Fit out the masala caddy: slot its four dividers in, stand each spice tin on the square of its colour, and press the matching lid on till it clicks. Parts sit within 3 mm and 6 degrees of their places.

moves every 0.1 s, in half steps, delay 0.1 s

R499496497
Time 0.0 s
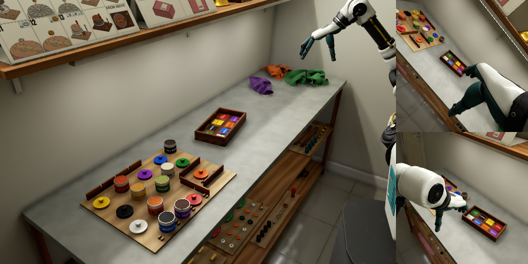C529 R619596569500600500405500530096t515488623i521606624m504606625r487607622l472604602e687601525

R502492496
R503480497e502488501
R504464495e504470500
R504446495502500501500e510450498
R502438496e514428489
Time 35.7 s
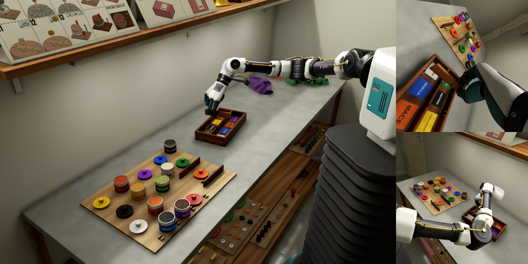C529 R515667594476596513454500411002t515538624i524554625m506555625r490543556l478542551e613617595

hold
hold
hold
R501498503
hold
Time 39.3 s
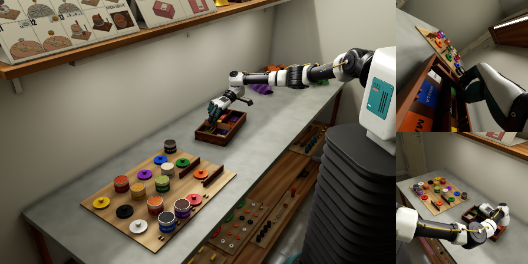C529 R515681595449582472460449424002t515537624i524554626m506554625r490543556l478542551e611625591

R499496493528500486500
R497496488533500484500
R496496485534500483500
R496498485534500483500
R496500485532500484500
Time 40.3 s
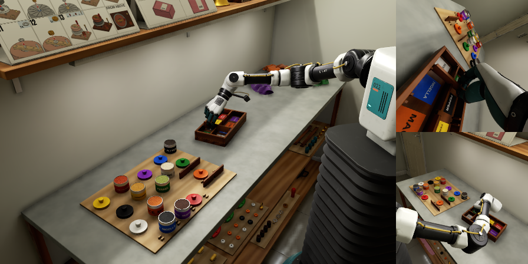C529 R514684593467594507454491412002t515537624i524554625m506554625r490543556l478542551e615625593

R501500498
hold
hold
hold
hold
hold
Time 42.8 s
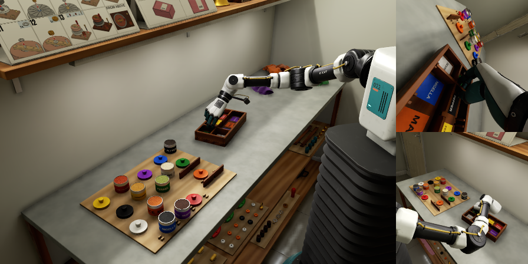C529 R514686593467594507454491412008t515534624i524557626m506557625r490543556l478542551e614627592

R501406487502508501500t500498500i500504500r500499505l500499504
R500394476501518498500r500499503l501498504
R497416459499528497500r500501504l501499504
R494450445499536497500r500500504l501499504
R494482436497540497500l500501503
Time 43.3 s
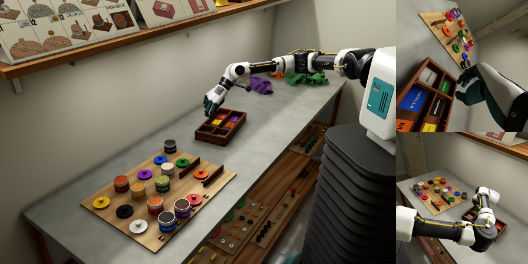C529 R513668588469594512443492418016t515531624i524562626m506562625r490541562l479539557e618610600

R492492435496542498500r500500502l500500502
R494498436496544498500l500500501
R492496439498544499500r500499501
R492496439501546498500r500499501
R490496440501546498500
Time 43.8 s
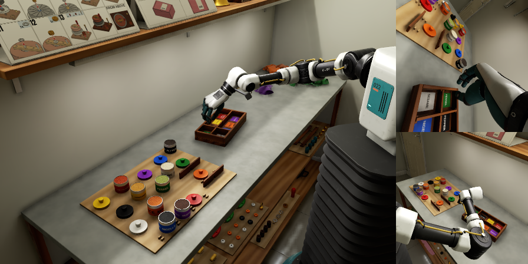C529 R512667574477595520419492443016t515531624i524562626m506562625r490541565l479539560e621621597

R490496439501544498500
R491496441501544498500
R491496441501544498500
R491498441499544497500
R491498441499542497500
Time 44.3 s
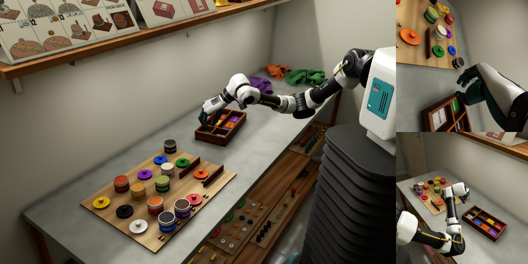C529 R510666560487596526403494476016t515531624i524562626m506562625r490540566l479539560e613650571

R493498442500542496500
R493496442502544496500
R493496442502544496500
R493498442501544498500
R493498442501542498500
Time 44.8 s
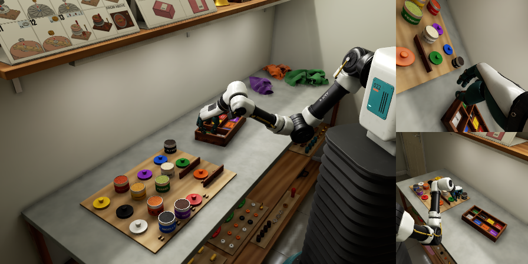C529 R508666547500596527401497511016t515531624i524562626m506562625r490540566l479539560e602660538

R493496442501542498500
R493494442499542497500
R493496442500544496500
R492496444500542496500
R494498451501536498500
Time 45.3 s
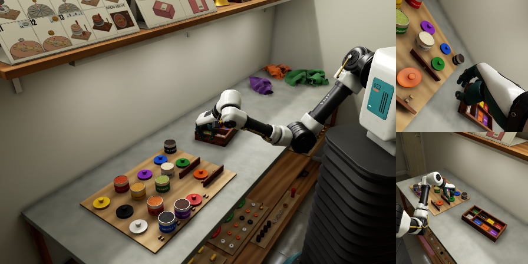C529 R507666533512596525411499545016t515531624i524562626m506562625r490540566l479539560e595657515

R496496461500528500500
R499498478500518500500
hold
hold
hold
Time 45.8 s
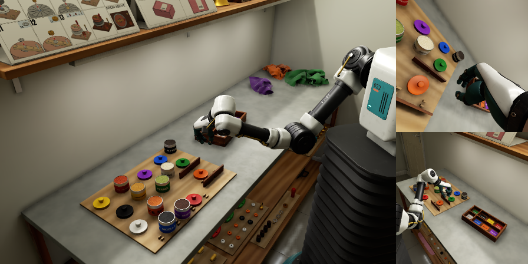C529 R506666527516596522420500559016t515531624i524562626m506562625r490540566l479539560e591652507

R503496499
hold
B499504500
B496514500
B491527499
B487537499
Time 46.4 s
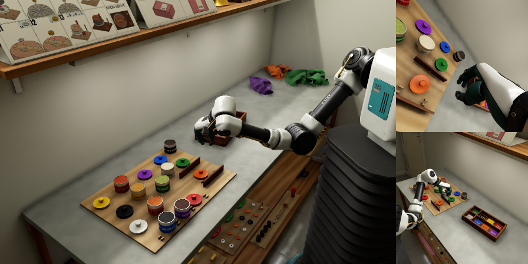C529 R507667525517596522420500559016t515531624i524562626m506562625r490540566l479539560e592652505

B486541499
B488536499
B492525499
B497511500
hold
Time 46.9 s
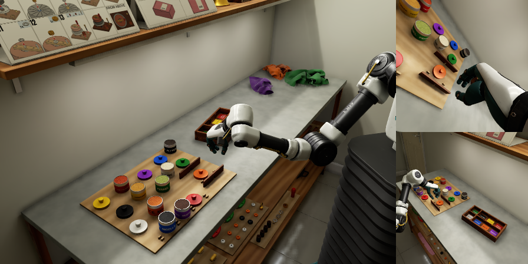C529 R518665507516596523420499560016t515531624i524562626m506562625r490540566l479539560e601652489

hold
hold
hold
hold
hold
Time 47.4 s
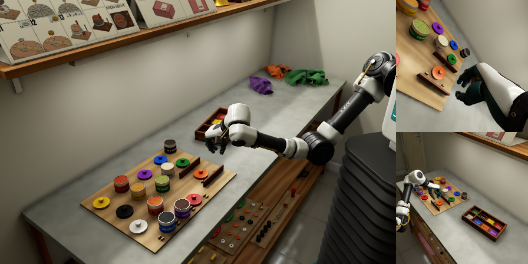C529 R517666509516596522420500560016t515531624i524562626m506562625r490540566l479539560e601652489

hold
hold
hold
hold
hold
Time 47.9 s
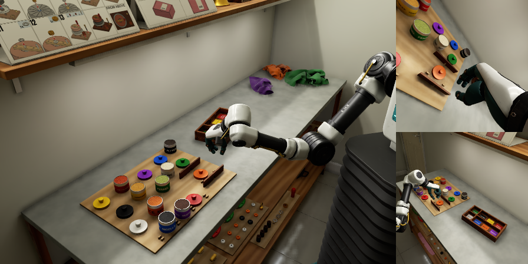C529 R517666509516596522420500560016t515531624i524562626m506562625r490540566l479539560e601652489

hold
R503498499
hold
hold
hold
R502518501
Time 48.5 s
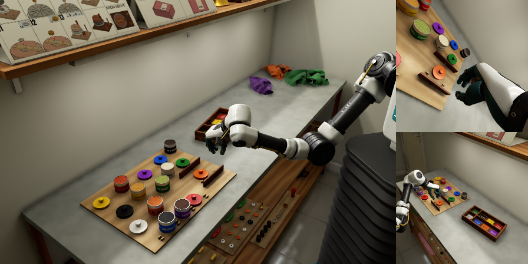C529 R517667509516596522420500559016t515531624i524562626m506562625r490540566l479539560e601652489

R501542503
R503574503
R501586503
R503586499
R503568499
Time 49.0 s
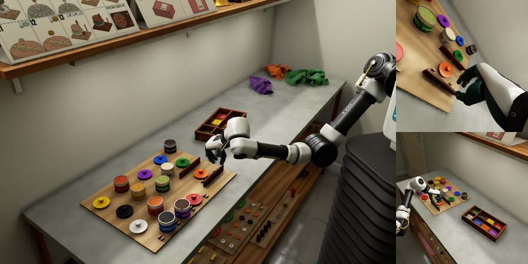C529 R517681510517596522420500560016t515531624i524562626m506562625r490540566l479539560e605655490

R503544499
R503524499
R501508498
R503502499
hold
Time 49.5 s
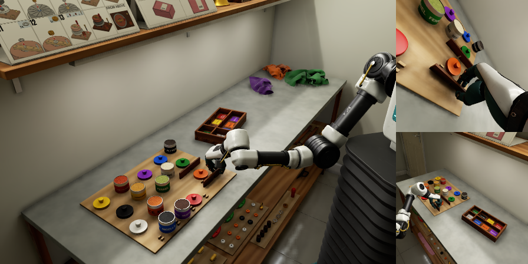C529 R517690510516596522420500560016t515531624i524562626m506562625r490540566l479539560e607657491

hold
Rt500505500i500494500m501495500
hold
Rt500505500i500494500m500495500
Rt500504500i500494500m500494500
Rt500504500i500494500m500495500
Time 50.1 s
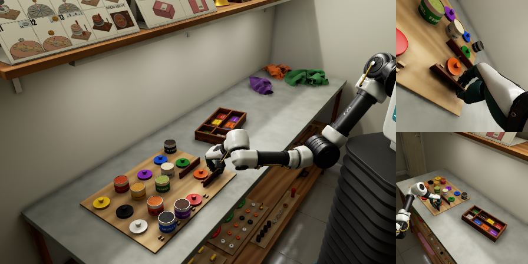C529 R517690510516596522420500560007t515535624i524557626m507557625r490540566l479539560e607657491

Rt500501500i499497500m500494500
Rt501504498i499497498m500499498
Rt501509497i498496498m499498498r500500498l500501498
Rt502514495i499495497m499497497r500500497l501500497
Rt501512496l501501497
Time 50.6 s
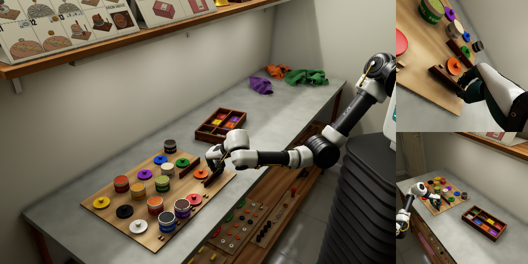C529 R517690510516596522420500560003t515536624i524554626m507554625r490540565l479539559e607657491

R503482499i499494498m500495498r500500497l501501497
R503460499r500500497
R502428501500502500500m500494497l500500498
R502402505500504500500r500500497l500500498
R505394524500512500500
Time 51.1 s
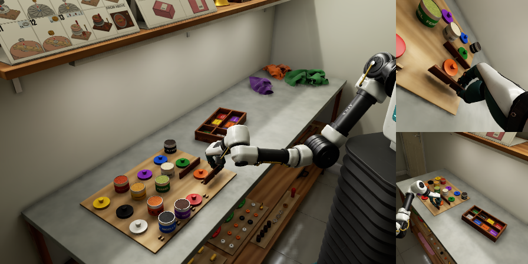C529 R517684510516596522420500560002t515538624i524554626m507555625r490540561l479540555e606656491

R510410551500524500500r500501497l500501498
R513440574500534500500
R514470585500538500500
R514486590500540500500r499501499l500501498
R514494590500540500500
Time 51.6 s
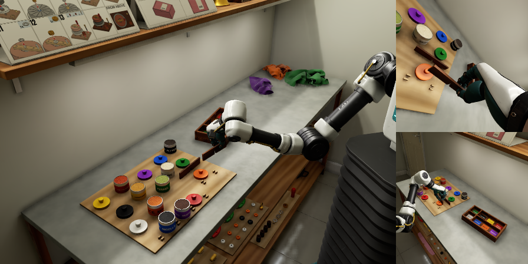C529 R519667522520596518433500574001t515537624i524554626m507554625r491541557l479541552e599652498

R515494588502540501500
R515496588502540501500t502511497r500501499
R517496589500542500500
R516496591500542500500
R515496588500540500500
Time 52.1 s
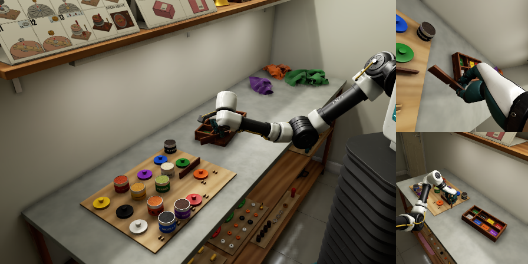C529 R522667543525596511461500592002t515537624i524554626m507554625r490542556l478542551e595648512

R515496588500540500500
R514494581500536500500
R513494569502530501500
R510496546502520501500
hold
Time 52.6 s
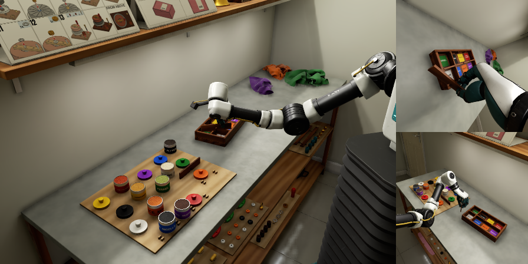C529 R524667563527596502491500600001t515537624i524554626m507554625r490542556l478542550e590641524

hold
hold
hold
R503496499500500500500
R503496499 B502500498
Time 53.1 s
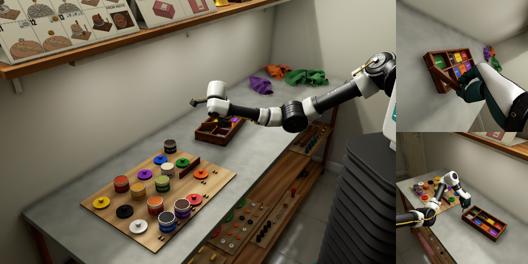C529 R525667566527596501495500600001t515537624i524554626m507554625r490542556l478542550e590640525

B507501490
B515502479
B524503468
B532504459
B538504450
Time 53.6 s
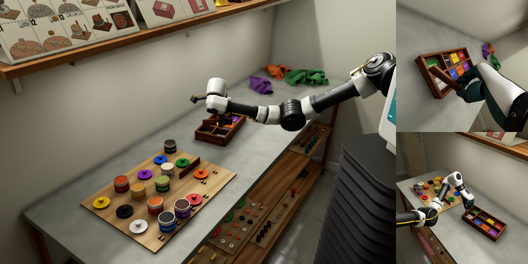C529 R526666573527596499502500600001t515537624i524554626m507554625r490542556l478542550e588639527

B542504443
B546504438
B548505436
B548504436
B546504437
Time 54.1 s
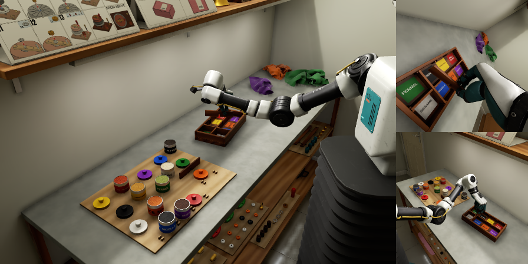C529 R530667595527596494523500597001t515537624i524554626m507554625r490542556l478542550e582639536

B543504441
B540504447
B534504455
B527503464
B519502474
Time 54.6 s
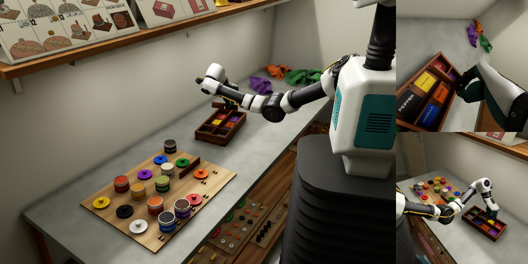C529 R538667613525596489541500591001t515537624i524554626m507554625r490542556l478542550e578640546

B511501485
hold
hold
hold
hold
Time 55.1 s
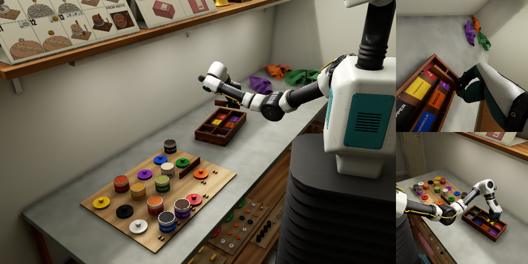C529 R541667616524596488545500589001t515537624i524554626m507554625r490542556l478542550e577640549

hold
hold
hold
hold
hold
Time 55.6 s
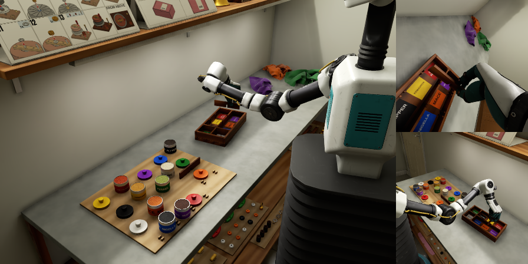C529 R540667616524596488545500589001t515537624i524554626m507554625r490542556l478542550e577639549

R504510500506502496500
R508524501511504494500
R506540501511504494500
R504544500
R503534499503502499500
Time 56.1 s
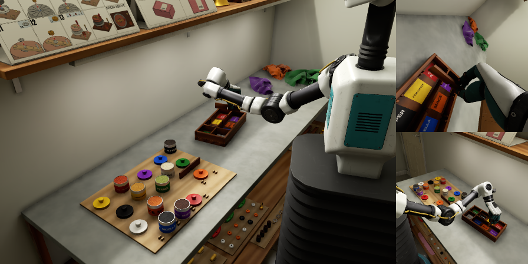C529 R541672617527596493546494588001t515537624i524554626m507554625r490542556l478542550e577641547

R503516497m499495498r500501500
hold
hold
hold
R499498493512500492500
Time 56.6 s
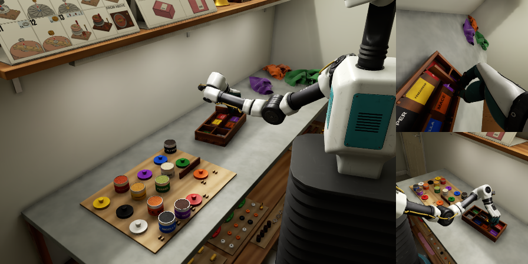C529 R541676617527596493547493588002t515538624i524554626m506555625r490543556l478542550e578642546

R498502490525500483500
R493506486536498474500
R493506486539498472500
R493510486540498474500
R495510487536498479500
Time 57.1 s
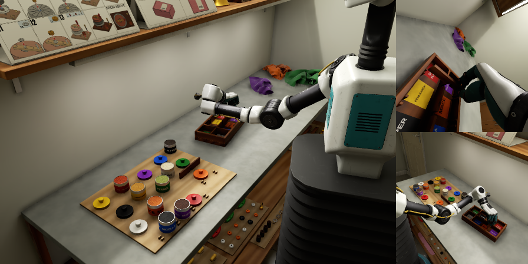C529 R540677616542589514543466584002t515538624i524554626m506555625r490543556l478542550e575644541

R497508492525498487500
R495506496515498496500
R499506497509500504500
R501508494507500510500
R503506493505500509500
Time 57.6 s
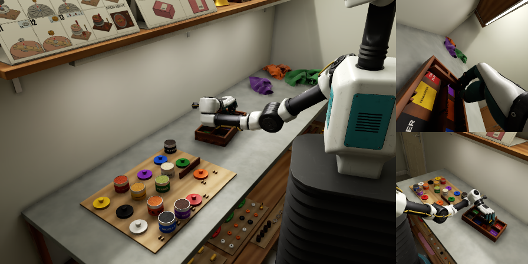C529 R540680616547583529540450577002t515538624i524554626m506555625r490543556l478542550e573646536

R501502492
R501500492498500504500
R503498493491500505500
R505496498482500510500
R506494505474500514500
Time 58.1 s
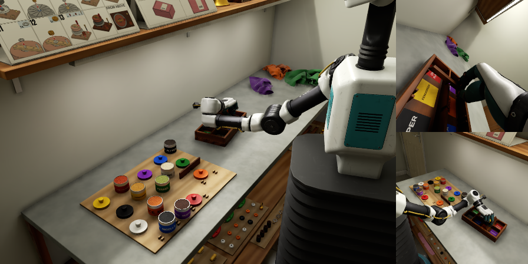C529 R540681614543586528542453578002t515537624i524554626m506554625r490543556l478542550e575648536

R507494510468500516500
R508496510467500516500
R508498510467500516500
R508500510468500516500
R509504509474500514500t500511496
